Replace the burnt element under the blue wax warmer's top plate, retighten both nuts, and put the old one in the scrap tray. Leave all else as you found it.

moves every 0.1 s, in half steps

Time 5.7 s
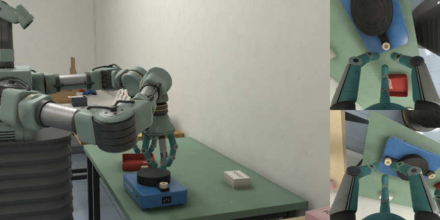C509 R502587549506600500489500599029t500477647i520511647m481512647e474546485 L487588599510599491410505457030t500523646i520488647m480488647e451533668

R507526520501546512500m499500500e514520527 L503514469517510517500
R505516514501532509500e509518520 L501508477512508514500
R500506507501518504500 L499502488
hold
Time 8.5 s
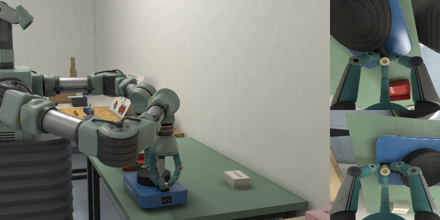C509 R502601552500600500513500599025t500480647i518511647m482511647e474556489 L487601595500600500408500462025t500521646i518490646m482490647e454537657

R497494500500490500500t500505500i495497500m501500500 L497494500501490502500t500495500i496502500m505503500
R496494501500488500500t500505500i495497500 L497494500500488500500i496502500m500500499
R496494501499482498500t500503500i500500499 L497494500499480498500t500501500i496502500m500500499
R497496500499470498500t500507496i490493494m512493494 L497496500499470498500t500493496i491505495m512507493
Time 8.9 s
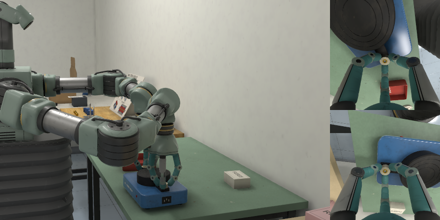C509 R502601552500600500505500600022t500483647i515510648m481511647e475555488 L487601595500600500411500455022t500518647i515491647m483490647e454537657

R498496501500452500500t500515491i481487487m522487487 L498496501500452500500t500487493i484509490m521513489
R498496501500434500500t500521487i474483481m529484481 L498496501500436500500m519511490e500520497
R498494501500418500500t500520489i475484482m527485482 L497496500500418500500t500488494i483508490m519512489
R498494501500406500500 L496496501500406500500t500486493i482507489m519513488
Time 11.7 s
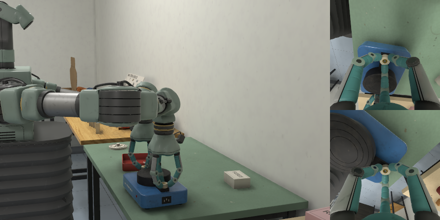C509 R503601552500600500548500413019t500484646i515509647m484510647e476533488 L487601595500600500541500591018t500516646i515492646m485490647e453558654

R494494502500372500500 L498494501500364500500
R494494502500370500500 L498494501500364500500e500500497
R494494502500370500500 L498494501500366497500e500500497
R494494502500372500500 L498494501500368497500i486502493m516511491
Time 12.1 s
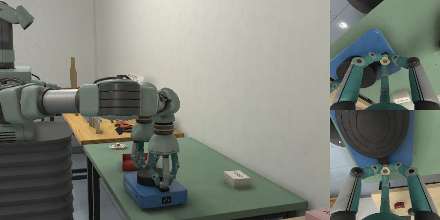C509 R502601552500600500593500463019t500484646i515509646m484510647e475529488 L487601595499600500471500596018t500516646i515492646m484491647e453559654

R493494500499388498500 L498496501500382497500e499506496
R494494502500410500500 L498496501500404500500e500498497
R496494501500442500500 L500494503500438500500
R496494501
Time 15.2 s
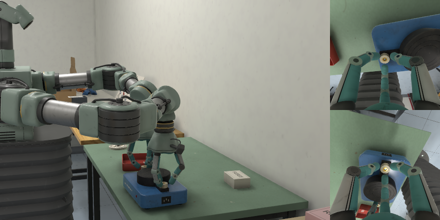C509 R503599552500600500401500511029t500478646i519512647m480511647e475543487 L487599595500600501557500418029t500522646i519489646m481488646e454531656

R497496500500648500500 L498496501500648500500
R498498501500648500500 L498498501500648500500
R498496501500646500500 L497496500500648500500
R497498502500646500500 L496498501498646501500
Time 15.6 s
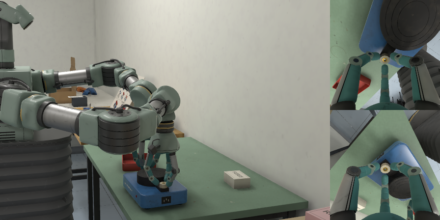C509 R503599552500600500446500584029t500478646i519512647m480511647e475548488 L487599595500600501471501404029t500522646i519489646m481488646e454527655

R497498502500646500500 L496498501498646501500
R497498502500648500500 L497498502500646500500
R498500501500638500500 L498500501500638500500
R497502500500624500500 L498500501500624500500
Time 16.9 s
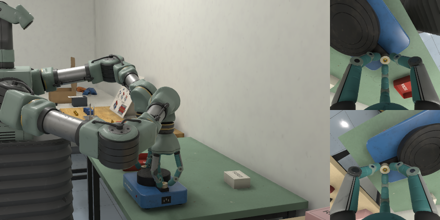C509 R503600552500600500555500584022t500480646i517509647m484509646e475557490 L487600595500600500401500488023t500520647i517490646m483490646e453522654

R498498501500450500500t500504500i499500500m499500500 L498500501500448500500t500501500i496502500m504502500
R497498500500418500500t500502499i497498498m503499498 L498498501499416498500t500501500i496502500m500499500
R497498500499386498500t500505497i494495496m508496496 L497498502500386500500t500497499i497501499m503502499
R498498501499366498500t500505497i493494496m509496496 L497498502500366500500t500493497i493503496m507505496
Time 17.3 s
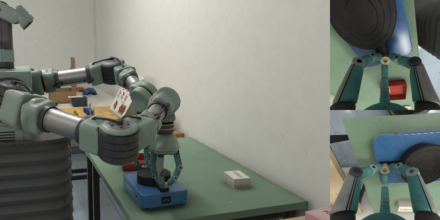C509 R503600552500600500514500599020t500482646i515510646m484509646e475554489 L487600595500600500415500447021t500519647i516493647m484489647e454525655

R498496501500356500500 L497498502500356500500t500490496i489505494m511508494
R498496501500354500500t500505498i493493496m508496496 L497498502500354500500i488505494
R498496501500352500500t500506498i491493496m509495496 L496498501500352500500
R498496501502352499500t500507497i490492495m510494495 L496498501500352500500
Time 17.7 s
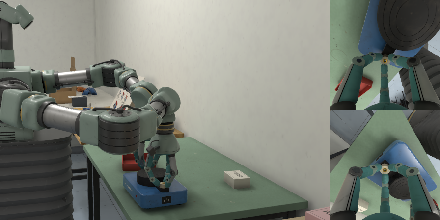C509 R503600552500600500433500574019t500482646i515509646m485509646e475547488 L487600595500600500487500401019t500517646i515493646m485489646e454528656

R498496501500352500500 L496498501502352499500e502532503
R498496501500354500500 L494496499502352499500
R498496501499354498500 L494496499500352500500
R498496501502352499500 L494498499499352498500
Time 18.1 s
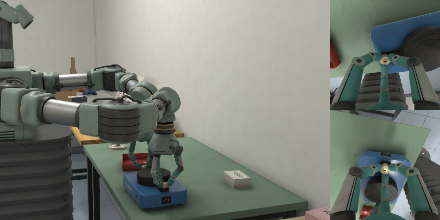C509 R503600552499600500400499494019t500482646i515509646m485509646e475542487 L487600595500600500570500429019t500517646i515493646m485489646e454532657

R498496501502352499500 L496498498499354498500
R498496501502352499500 L496496498500354500500i488503495
R498496501499352498500 L496496498500354500500
R500496503499352498500 L496496498500352500500
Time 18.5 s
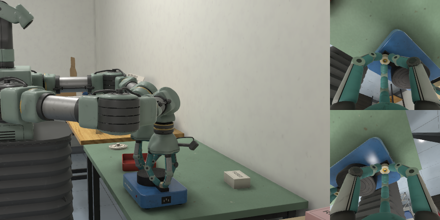C509 R502600552500600500443500418019t500482646i515509646m485509646e475537487 L487600595500600500600500510019t500517646i516493646m485489646e454537657

R500496503500352500500 L498496497500352500500e499540498
R500496503500354500500 L498498497500352500500
R498496501500352500500 L499498498499354498500
R497496502500352500500i491491494 L499496498500354497500
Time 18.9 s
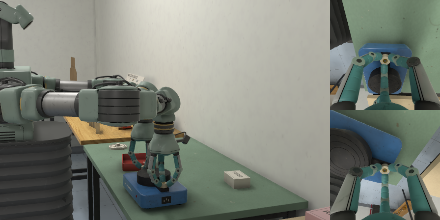C509 R503600552500600500528500404019t500482646i514509646m485508646e475532487 L487600595499600500554500584019t500517646i516493646m486489646e454544657

R497496502500352500500 L499496498499354498500i487502494
R497496502500354500500 L499496498500352500500
R497496502500352500500 L500496500500352500500e498546484
R497496502500352500500 L500496500502352499500
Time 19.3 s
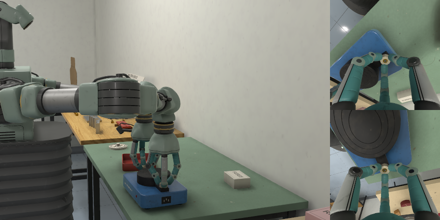C509 R503600552500600500593500462019t500482646i514509646m485508646e475528488 L487600595499600500468500595019t500517646i515493646m485490646e454550656

R497496502500354500500 L500496500500354497500
R497496502500386500500 L500496500500386497500
R497496502500434500500 L498496501499434498500
Rt500506498i494492496m508496497 Lt500493497i490501496m508506496
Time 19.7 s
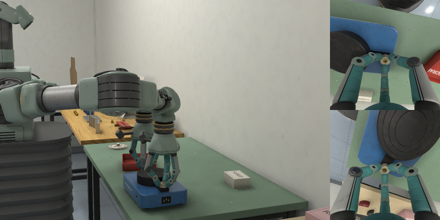C509 R503600552500600500595500532018t500482646i514509646m485508646e475525489 L487600595500600500414500551018t500517646i515493646m485490646e453556654

Rt500505498i495493497m507497497 Lt500494498i491501497m507505497
Lt500493497i490501496m508506496
Ri495494497m506497497 L500498503500500500500i490502496m509507496
R496498501500504500500t500502499i498497499m503498499 L500498503500504500500t500496499i495501498m504503498
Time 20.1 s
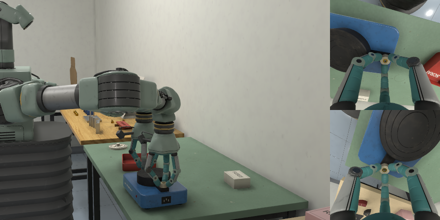C509 R503600552500600500594500534019t500482646i515508646m485509646e475525489 L487600595500600500413500549019t500517646i515493646m485490646e453557655

R496496501500512500500t500499500i500500499m499500500 L500496503500512500500t500501500i500501500m499500500
R496496501500538500500t500498500i501501500m499501500 L498494501500538500500t500502500i501499500m498499500
R497492502500572500500t500497500i502501500m498501500 L500494503500572500500t500503500i502498500m498498500
R498492501500606500500 L498492501500606500500i502498500m498498500
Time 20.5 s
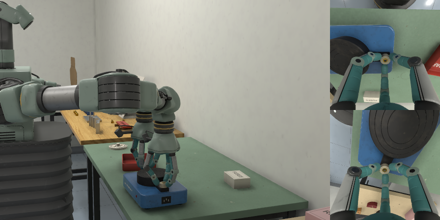C509 R503600552500600500600500507024t500479646i517510646m483511647e475526489 L487600595500600500430499571024t500520647i517491647m483488646e453555655

R498492501500628500500t500499500 L498492501499630498500m499499500
R497496500500640500500i502501500m499500500 L496494501500640500500
R497496500500646500500m498501500 L496496501500646500500t500501500i502499500m499501500
R496498501500648500500t500499500 L497498502500646500500
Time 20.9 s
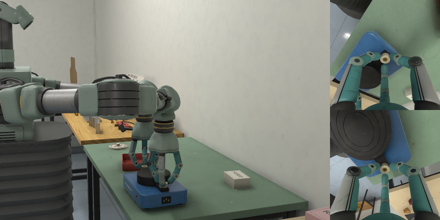C509 R503599552500600500579500438026t500478646i518510646m482510647e475529488 L487599595500600501496499600026t500521647i518490647m482488647e454547656

R497496502500648500500i501501500 L498498501498648501500t500502500i501499500e501470504
R497498502500648500500 L498496501498646501500t500501500
R498496501500648500500 L498496501500646500500i500499500
R498498501500648500500 L497496502500646500500
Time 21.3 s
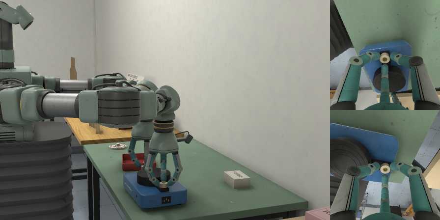C509 R503599552500600500489500401028t500477646i519511646m481511647e475534487 L487599595500600500582500557028t500522647i519489647m481489647e454541657

R498496501500646500500 L496498501500648500500
R498498501500646500500 L496498501500648500500
R497498500500648500500 L497498502500648500500
R497498500500648500500 L498496501500648500500e499480498
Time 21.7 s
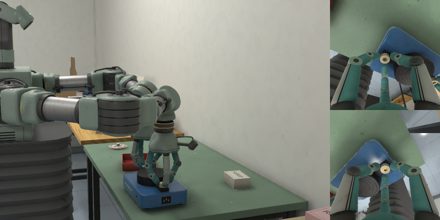C509 R503599552500600500422500437028t500477646i519511646m481511647e475538487 L487599595500600501598500482028t500522647i519489647m481489647e454534657

R497496502500648500500 L498496501498646501500
R497496502500646500500 L497498500498646501500
R497498502500646500500 L497498502500646500500
R496498501500648500500 L497498502499648498500
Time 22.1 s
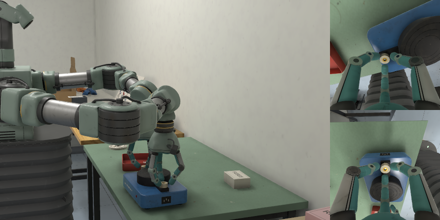C509 R503599552500600500405500532028t500477646i519511646m481511647e475543487 L487599595500600501538501407028t500522647i519489647m481489647e454530656

R497496502500648500500 L498496501499648498500
R498496501500648500500 L497496500498648501500
R498498501500646500500 L498496501500648500500
R498498501500646500500 L497498502500648500500
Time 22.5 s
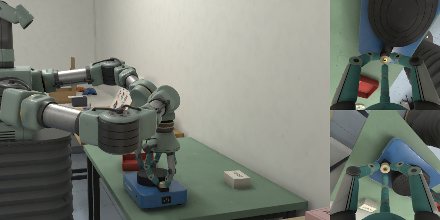C509 R503599552500600500456500590028t500477646i519511646m481511647e475548488 L487599595500600500461500408028t500522647i519489647m481489647e454525655

R497498502500646500500 L497498502500648500500
R497500502500642500500 L496500501500642500500
R497502500500634500500 L498500501500632500500e501498492
R497502500500602500500 L498502501500600500500
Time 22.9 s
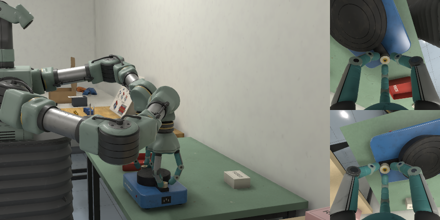C509 R503600552500600500548500588028t500477646i519511646m481511647e475554489 L487600595500600500402500479028t500522647i519489647m481489647e453522654

R498500501500558500500 L497500502500558500500
hold
L497498502
Ri501501501
L498498501
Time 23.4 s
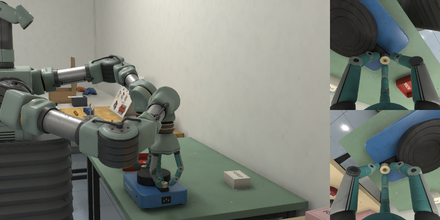C509 R503600552500600500562500579028t500477646i518510646m481511647e475556490 L487600595500600500400500496028t500522647i519489647m481489647e453523654

Ri502502501
hold
hold
Ri503502501
Ri503503501
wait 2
R497498502500494500500t500504500i497499500m504498500 L497498500500494500500t500495500i496503500m504503500
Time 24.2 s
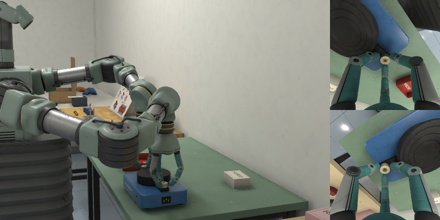C509 R503600552500600500561500579028t500477646i519511647m481511647e475556490 L487600595500600500400500495028t500522647i519489647m481489647e453523654

R497500502500486500500i496498500 L497498500500484500500
R497500502500464500500t500504500m504498500 L496500501500462500500t500495500i496503500m504503500
R497498500500438500500t500499500i496497500m504497500 L497498502500438500500t500499500i495503500m501500500
R497496500500402500500i496497500m500500499 L497498502500404500500i497501500
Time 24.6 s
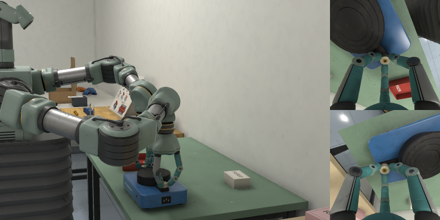C509 R503600552500600500539500592022t500480646i515510647m484509647e475555489 L487600595500600500405500470021t500519647i516492647m484489647e454523654

R497496500499376498500t500502500i498498499m503499499 L497498502500376500500t500496498i495502497m505504497
R497498500499360498500t500506498i494495496m507497496 L497498502500360500500t500492497i491504495m509507495
R497498500499356498500t500509497i490492494m511494495 L497498502500354500500t500490496i488505493m512509494
R497496500500354500500t500509496i489492493 L496498501500352500500m511508494
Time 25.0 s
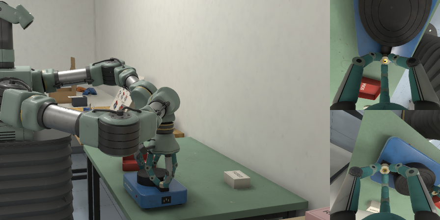C509 R503600552500600500468500595019t500481646i514511647m486509646e475549488 L487600595500600500449500414019t500517646i516493646m485490646e454525655

R498496501500352500500i490491494 L496498501500352500500e502528506
R498496501500352500500 L496496501500352500500
R498496501500352500500 L496496501502354499500
R498496501500354500500i491492495 L496496501502354499500
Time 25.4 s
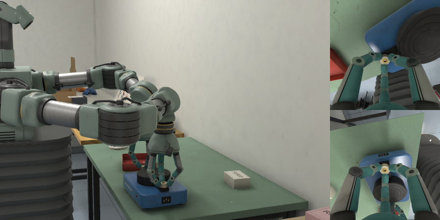C509 R502600552500600500406500534018t500482646i514511646m486508646e475544487 L487600595500600500535500406019t500517646i516493646m485489646e454529656

R500496500500354500500 L494496499500352500500e503532500
R500496500500352497500 L494496499500352500500
R498496501500352497500 L494496499500352500500
R498496501502352499500 L496496498500354500500
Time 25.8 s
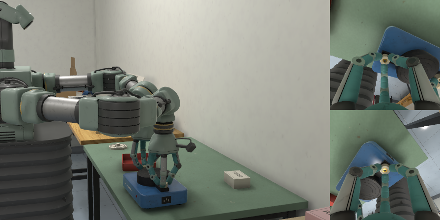C509 R502600552500600500421500439019t500482646i514511646m486509646e475538487 L487600595500600500598500480019t500517646i516493646m486489646e454534657

R500496503500352500500 L496496498500352500500i487503494m510508495
R500496503500352500500 L496496498500352500500e500542497
R500496503499352498500 L496496498500352500500
R500496503502352499500 L496496498500354500500
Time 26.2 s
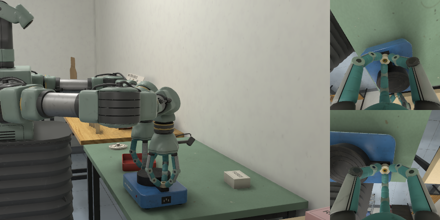C509 R503600552500600500498500400019t500482646i513511646m486509646e475534487 L487600595499600500577500564019t500517647i516493646m486490646e454541657

R498496504500352500500 L496496498502354499500
R498496504500352500500t500507497i491491495m510494495 L498496497502354499500
R498496504499352498500 L498496497500352497500
R497496502502352499500 L499496498499352498500
